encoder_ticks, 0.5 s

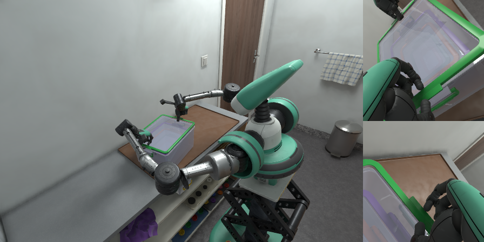R joints 112 0 -93 67 66 -107 116, 590 26 177, 7 2 -100, 58 -81 2, 12, tips 19 27 107, 18 63 108, 6 45 63, -10 43 56, -22 42 51. L joints 101 70 -78 81 121 -84 -68, 528 348 178, 8 0 -100, -19 98 -1, 9, tips 18 -31 107, 18 -64 108, 7 -45 63, -10 -43 56, -22 -42 51. Torso joints 200. Base. Camera -220 787 866, 61 -59 -54, -72 -69 -6
3324,2048,987,2806,2804,828,3370,12,19,27,107,18,63,108,6,45,63,-10,43,56,-22,42,51,3199,2845,1158,2974,3430,1095,1279,9,18,-31,107,18,-64,108,7,-45,63,-10,-43,56,-22,-42,51,200,0,0,2048

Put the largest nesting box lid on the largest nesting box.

3324,2056,986,2822,2801,822,3383,0,15,33,102,19,57,106,6,45,63,-10,43,56,-21,41,51,3197,2846,1158,2975,3425,1099,1274,0,18,-34,106,19,-55,104,7,-45,63,-10,-43,56,-21,-42,51,200,0,0,2048
